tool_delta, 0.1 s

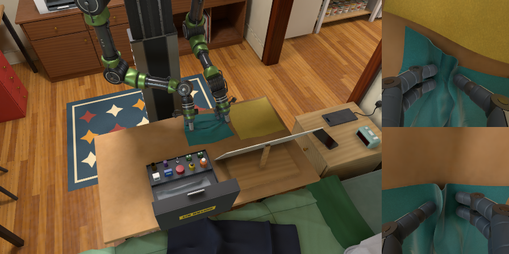R -51 1181 967, -2 100 6, -22 -6 97, 27, tips 0 -21 143, 12 22 145, -12 22 145. L 124 1181 1010, 1 100 8, 50 6 -87, 22, tips 0 20 144, 12 -20 145, -12 -20 145. Base. Camera 1198, -3 77 63, 100 4 0

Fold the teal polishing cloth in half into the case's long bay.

R500498499500500500495t500500502i500498501m500498501 L500502500500500500488t500493499i500506499m500506499 B500500500
